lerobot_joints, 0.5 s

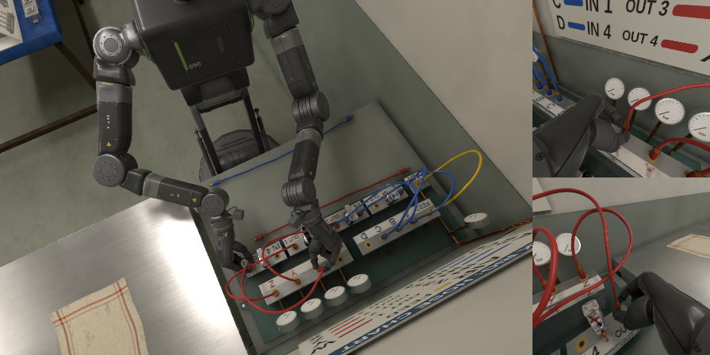R joints 56 27 -79 84 4 -61 135, 630 -93 84, 52 46 -72, 71 -71 6, 1, tips 15 36 124, 18 58 126, 7 46 62, -10 43 56, -22 42 51. L joints 49 7 -37 67 -6 -62 102, 710 97 154, 56 -41 -72, -63 -78 -4, 1, tips 16 -36 124, 16 -59 126, 7 -45 63, -10 -43 56, -22 -42 51. Torso joints 390. Base. Camera 775 -21 1076, -37 7 -93, 34 94 -7
{"right_j1.pos": 56.5, "right_j2.pos": 27.0, "right_j3.pos": -78.7, "right_j4.pos": 84.1, "right_j5.pos": 3.7, "right_j6.pos": -60.6, "right_j7.pos": 135.3, "right_grip.pos": 1, "right_thumb_x.pos": 15.1, "right_thumb_y.pos": 35.6, "right_thumb_z.pos": 124.3, "right_index_x.pos": 18.3, "right_index_y.pos": 58.3, "right_index_z.pos": 126.5, "right_middle_x.pos": 6.6, "right_middle_y.pos": 45.6, "right_middle_z.pos": 62.3, "right_ring_x.pos": -9.9, "right_ring_y.pos": 43.2, "right_ring_z.pos": 55.6, "right_little_x.pos": -21.9, "right_little_y.pos": 41.6, "right_little_z.pos": 50.5, "left_j1.pos": 49.0, "left_j2.pos": 6.9, "left_j3.pos": -37.3, "left_j4.pos": 67.4, "left_j5.pos": -6.3, "left_j6.pos": -62.1, "left_j7.pos": 102.4, "left_grip.pos": 1, "left_thumb_x.pos": 16.1, "left_thumb_y.pos": -35.8, "left_thumb_z.pos": 124.3, "left_index_x.pos": 15.6, "left_index_y.pos": -58.9, "left_index_z.pos": 125.7, "left_middle_x.pos": 6.6, "left_middle_y.pos": -45.0, "left_middle_z.pos": 62.6, "left_ring_x.pos": -9.9, "left_ring_y.pos": -43.0, "left_ring_z.pos": 56.1, "left_little_x.pos": -21.8, "left_little_y.pos": -42.2, "left_little_z.pos": 50.9, "t1.pos": 390.0, "forward.pos": 0.0, "left.pos": 0.0, "turn_left.pos": 0.0}

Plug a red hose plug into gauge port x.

{"right_j1.pos": 56.5, "right_j2.pos": 27.0, "right_j3.pos": -78.7, "right_j4.pos": 84.1, "right_j5.pos": 3.7, "right_j6.pos": -60.6, "right_j7.pos": 135.3, "right_grip.pos": 0, "right_thumb_x.pos": 17.8, "right_thumb_y.pos": 53.6, "right_thumb_z.pos": 117.3, "right_index_x.pos": 18.7, "right_index_y.pos": 38.6, "right_index_z.pos": 118.4, "right_middle_x.pos": 6.6, "right_middle_y.pos": 45.7, "right_middle_z.pos": 62.2, "right_ring_x.pos": -10.0, "right_ring_y.pos": 43.5, "right_ring_z.pos": 55.4, "right_little_x.pos": -21.5, "right_little_y.pos": 41.6, "right_little_z.pos": 50.5, "left_j1.pos": 49.0, "left_j2.pos": 6.9, "left_j3.pos": -37.3, "left_j4.pos": 67.4, "left_j5.pos": -6.3, "left_j6.pos": -62.1, "left_j7.pos": 102.4, "left_grip.pos": 0, "left_thumb_x.pos": 16.3, "left_thumb_y.pos": -52.8, "left_thumb_z.pos": 118.3, "left_index_x.pos": 18.7, "left_index_y.pos": -40.8, "left_index_z.pos": 118.7, "left_middle_x.pos": 6.6, "left_middle_y.pos": -45.1, "left_middle_z.pos": 62.8, "left_ring_x.pos": -10.2, "left_ring_y.pos": -43.3, "left_ring_z.pos": 55.5, "left_little_x.pos": -21.4, "left_little_y.pos": -42.2, "left_little_z.pos": 51.0, "t1.pos": 390.0, "forward.pos": -0.1, "left.pos": -0.2, "turn_left.pos": 0.0}
